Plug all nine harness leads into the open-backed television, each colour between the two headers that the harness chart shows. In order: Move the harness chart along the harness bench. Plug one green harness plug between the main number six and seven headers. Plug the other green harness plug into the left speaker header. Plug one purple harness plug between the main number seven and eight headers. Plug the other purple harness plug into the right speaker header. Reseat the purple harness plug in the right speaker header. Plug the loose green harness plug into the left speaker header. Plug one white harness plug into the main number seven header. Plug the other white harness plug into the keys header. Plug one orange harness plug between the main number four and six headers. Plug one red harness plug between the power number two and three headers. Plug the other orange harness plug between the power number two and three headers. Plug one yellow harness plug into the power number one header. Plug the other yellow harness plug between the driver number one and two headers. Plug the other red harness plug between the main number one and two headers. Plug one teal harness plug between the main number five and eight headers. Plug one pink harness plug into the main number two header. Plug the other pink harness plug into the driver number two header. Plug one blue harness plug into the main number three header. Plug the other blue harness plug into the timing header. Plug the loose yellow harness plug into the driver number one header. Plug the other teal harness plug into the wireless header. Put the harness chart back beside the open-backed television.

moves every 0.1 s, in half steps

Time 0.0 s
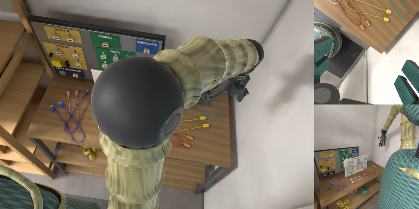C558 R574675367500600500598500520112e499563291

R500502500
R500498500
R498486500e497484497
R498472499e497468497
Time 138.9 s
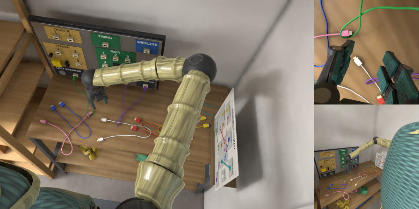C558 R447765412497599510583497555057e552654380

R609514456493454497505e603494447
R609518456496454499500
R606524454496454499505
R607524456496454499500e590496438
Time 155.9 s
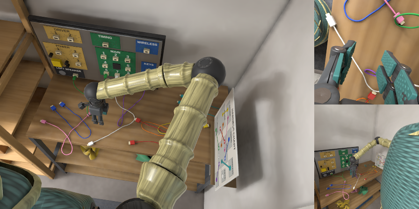C558 R449766390497600501508499600052e557654378

R477518446497424503500e481500509
R480526441497424503503e481504509
R478530443499432504500e478508509
R479540445499444504500e476518510
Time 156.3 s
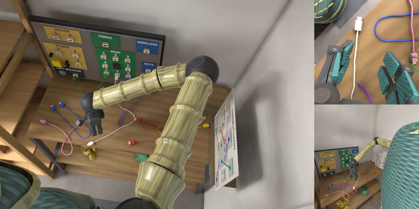C558 R444772377495600497456500590055e552655380

R484542459499468502500e478520509
R489540472498488500500e481518509
R494526485e491512506
hold
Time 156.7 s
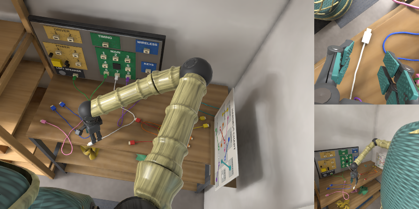C558 R442779372495600496447501585055e548660382

hold
hold
hold
hold
R501522494500502500475
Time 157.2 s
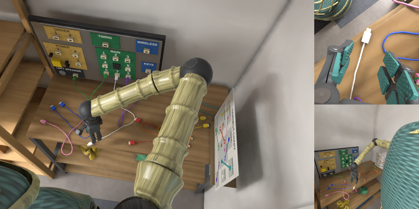C558 R442778372494600496447501585055e548660382

R502540489500502502500
R499548488500502502500
R500544490500502502500e500526500
R500536492e500526498
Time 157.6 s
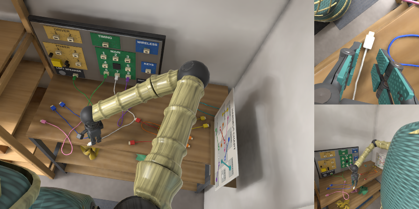C558 R442787370493600496449500586030e547666383

R501526496
R498522500
R500524498
hold
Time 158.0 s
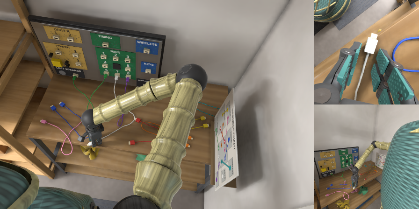C558 R442792370493600496449500586031e546669383

R500504500
R500504500500500500470
hold
hold
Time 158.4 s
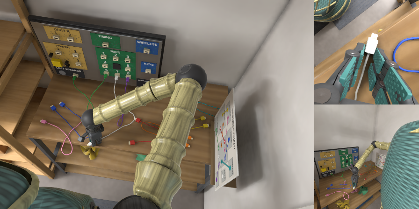C558 R442792370494600496449500586016e545669383

hold
hold
hold
R500488500
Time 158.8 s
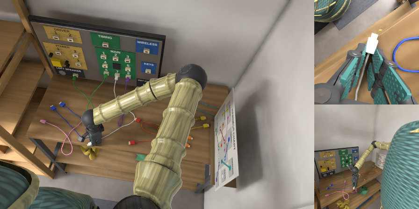C558 R442792370493600496449500586015e546669383

R500470502500502500500
R510450508500510500500e529464491
R522440515500524498500e545466483
R543438533500544498500e563464473
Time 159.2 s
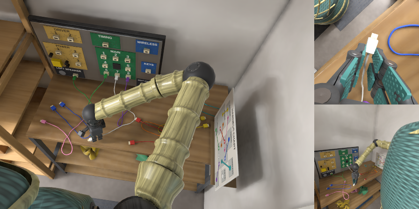C558 R446781372493600497461500592015e551664381

R561442549499562496500e574462466
R571448555499572496500e577466459
R571448557501576496500
R571448557501576496500e573476454
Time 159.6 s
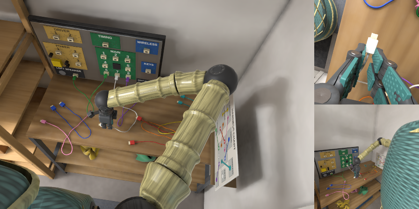C558 R461768385495600500514501599015e567657373

R571448557501574498500
R573450557501574498500
R572446559501574498500e557476456
R571448557501576498500
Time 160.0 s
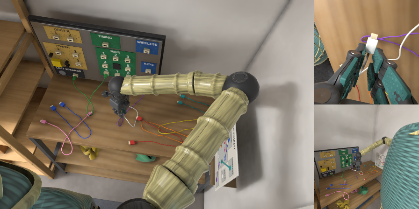C558 R475758396496600503559500581015e581653362

R571448557504576499500
R571450555504574501500e545484456
R571448557504574501500e543488457
R571448557504574501500e534486463
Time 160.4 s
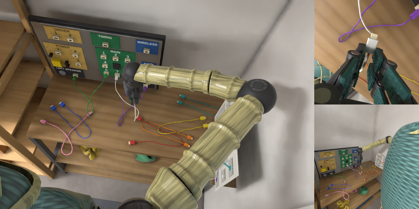C558 R492745410499600507596499529015e592650353

R569450558504572501500e531486466
R560460562504562501500e518488479
R547474567502546501500e503492495
R530492575502524501500e490496511
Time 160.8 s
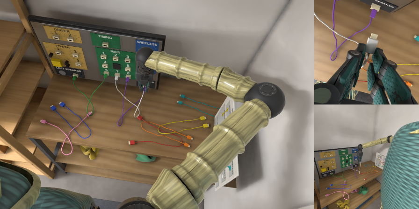C558 R504737424501600509599501488015e596647348

R516510574502508500500
R508522558
R503526538502500500500
R500520518
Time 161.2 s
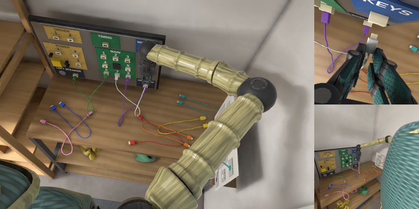C558 R506741436501600509599500486015e591648353

R499508504
hold
hold
hold
hold
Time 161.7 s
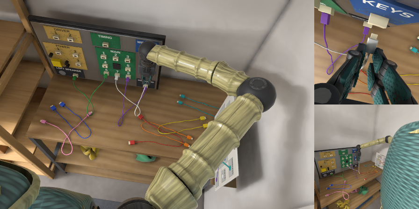C558 R506742436501600510599501487015e591648354

R497500507
R499498513500500498500
R499500513
R498502509
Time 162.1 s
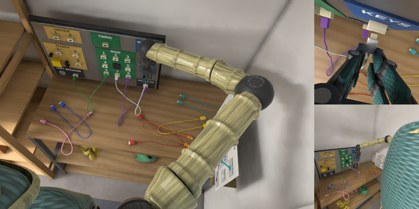C558 R506742438502600509599500487015e589648355

R499506506
R501506506
hold
R501504504
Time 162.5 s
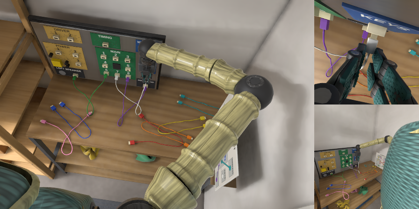C558 R506742439502600510599500487015e589648356

R499504502
R495502503
R497502505
R499502506
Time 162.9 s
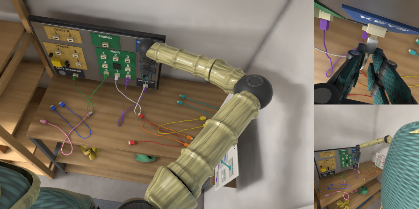C558 R506742439502600509599500486015e588648356

R500502510502498500500
R501500514e500502500
R501502514e500504500
R501504514
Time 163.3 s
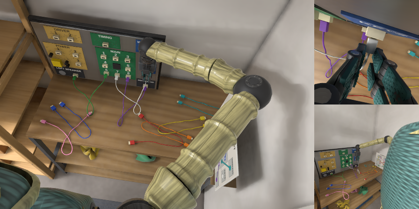C558 R507742441502600510599500487015e588649356

R500504510
R500502508
hold
hold
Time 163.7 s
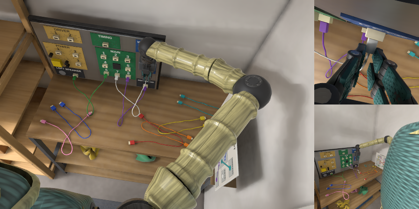C558 R507742441502600509599499487015e588649356

hold
hold
hold
hold
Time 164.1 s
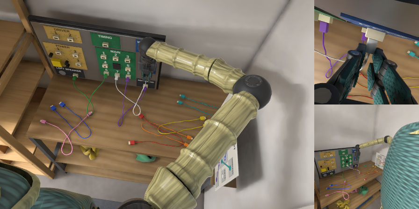C558 R507742441502600509599499487015e588649356

hold
hold
hold
hold
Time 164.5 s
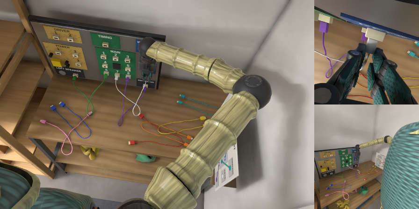C558 R507742441502600509599499487015e588649356

hold
hold
R499502502
R498502499
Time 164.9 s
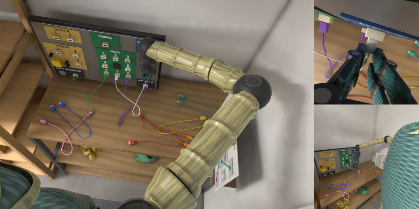C558 R507742441502599510599499487015e588649356

hold
hold
R498502499
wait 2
R498502500
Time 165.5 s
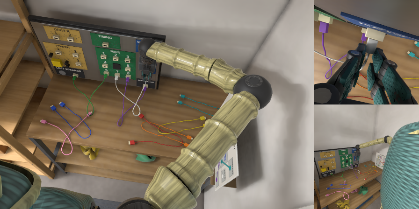C558 R507742441502599510599499487015e588648356

R498502500500500500512
hold
hold
hold
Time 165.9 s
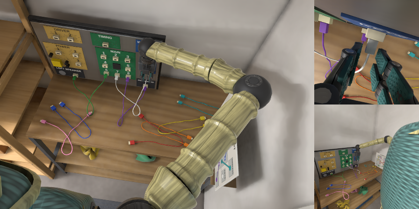C558 R506742441502599510599499487027e588648356

R499496494
R497488488
R496478476
R495474460
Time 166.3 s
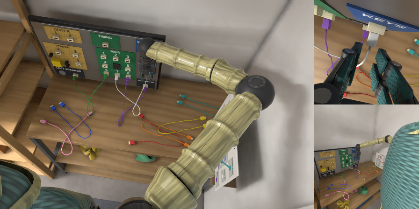C558 R506739438502599510599499487027e590647355

R495478462
R495490481
hold
hold
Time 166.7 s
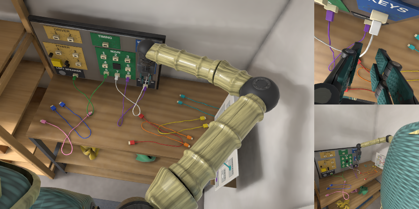C558 R505737433502599510599499487027e592646352

hold
hold
Re496480501
Re492464502
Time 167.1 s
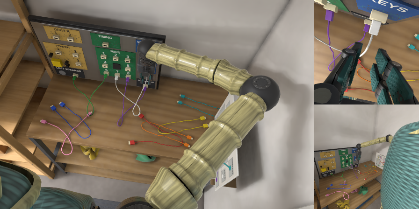C558 R506737433502599510599500487027e591645353

Re490460502
Re488460503
Re486458503
Re486460503
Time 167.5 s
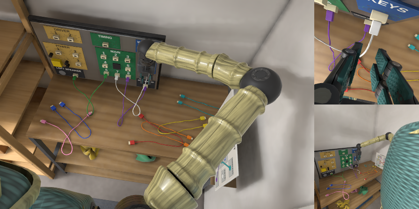C558 R506737433502599510599500487027e589636354

hold
hold
hold
hold
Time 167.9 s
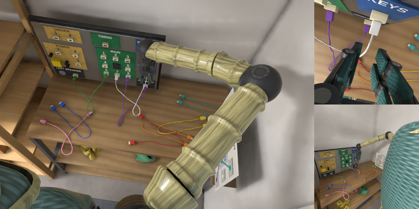C558 R506737433502599510599500487027e587634354

hold
hold
Re496484499
Re488466501
Re480452503
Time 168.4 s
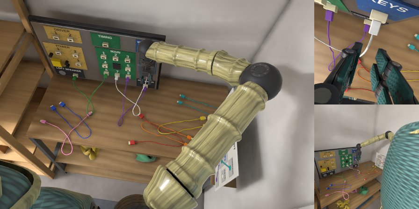C558 R506737433502599510599500487027e586631354

Re478450503
Re474450504
Re472448505
Re478462503
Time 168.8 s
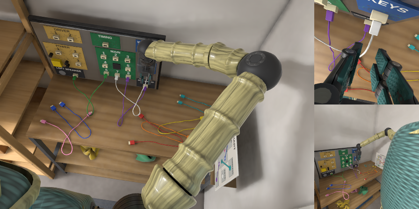C558 R506737433502599510599500487027e580621356

R498500500
hold
hold
hold
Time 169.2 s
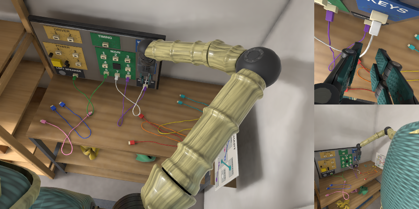C558 R506736433502599510599500487027e579619356

hold
R498496476500506500505
R503492450500514500514
R510494422500522502500e539486458
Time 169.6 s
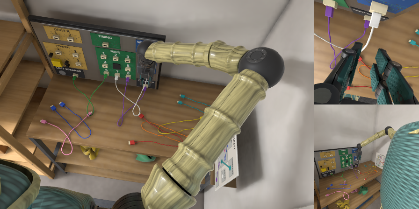C558 R506736430502599510599500484027e581617354

R518500403499528502524e550494449
R529514397496530501500e555502446
R534526401496530501523e555512446
R531528421498524500500e547516454
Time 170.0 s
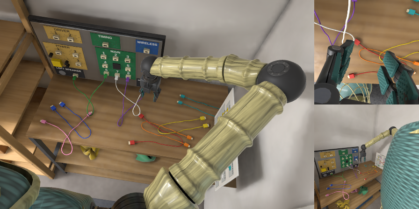C558 R511738407503600509592501461055e593618342

R523520441498518500500e533514465
R511510469e516506482
R502504491498502499500e505500495
hold
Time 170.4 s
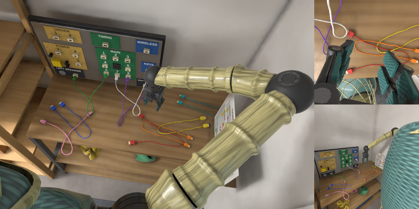C558 R515740399503600508589501454055e597620338

hold
hold
hold
hold
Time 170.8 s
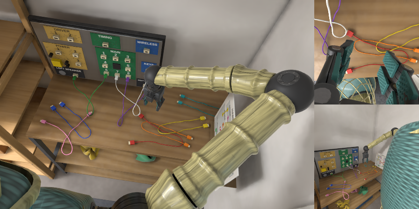C558 R515740400503600507589500454055e597620338

R500500500
hold
hold
hold
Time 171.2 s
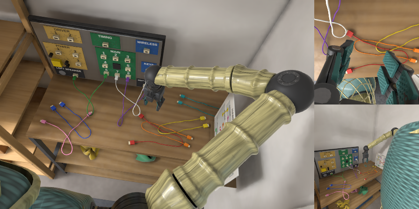C558 R515740400503600507589500454055e597620338

hold
R498502499500502500500
R501508498500504500500
R507516494500510500500e500494498
R512526491500516500500e498492499
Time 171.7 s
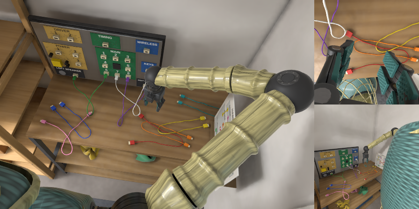C558 R516742399504600507587500451055e597620338

R518534488500522500500e498490499
R524544482500528500500e496490501
R532550478500534500500e494486501
R537554473500540500500e492486502
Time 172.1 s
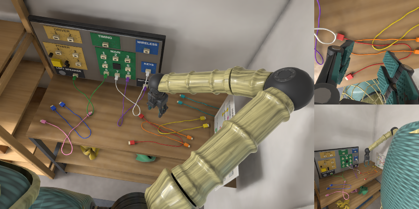C558 R521750396505600506575500434055e596618339

R544556469500544500500e492484500
R549558464500546500500e490482502
R554556460500548500500e490482502
R558554458500548500500e490478500
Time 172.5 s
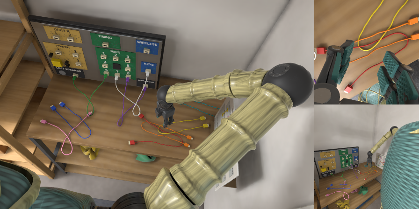C558 R532763388506600504548500412055e593616340

R557548456500548498500e490480500
R557542456500548498500e490480500
R557538456500546498500e486480503
R555534456500542498500e490480500
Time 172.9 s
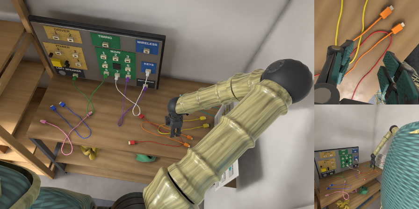C558 R545772379508600501514500401055e591613341

R548526460500536498500e490482500
R541520464500530498500e490482500
R534516469500526498500e490484500
R525512478500520498500e492486500
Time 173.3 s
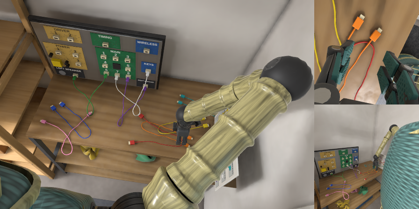C558 R554776371508600499489500401055e590611341

R517506486500512498500e494486499
R507502494500506500500e496488499
R501502498
hold
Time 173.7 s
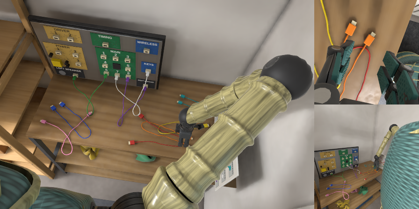C558 R557777369508600498483500401055e590610341

hold
hold
R500520500500502500480
R500540500500504502500e536544485
R500550498501504504500e555564471
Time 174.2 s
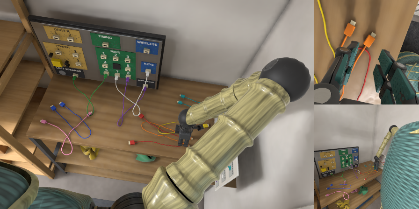C558 R557781369508600498482499402034e593615341

R502546500503504503500e543556475
R500536500e527540485
R496526499e525532484
R496520499500500500500e526530479
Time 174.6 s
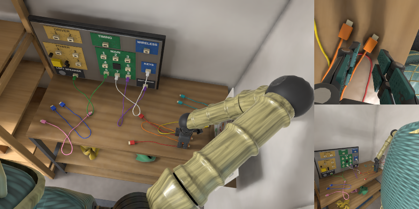C558 R557789369506600499480500402035e600626338

R496518499e524526480
R498512499
hold
hold
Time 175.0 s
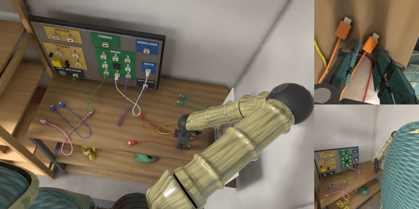C558 R557792369506600499480500402035e603631336

R500502500500500500465
hold
hold
hold
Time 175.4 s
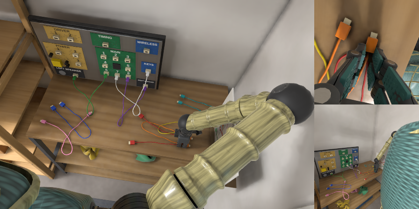C558 R557792369506600499480500402015e603631336

hold
hold
R487490507501472504500
R475478516500444508500
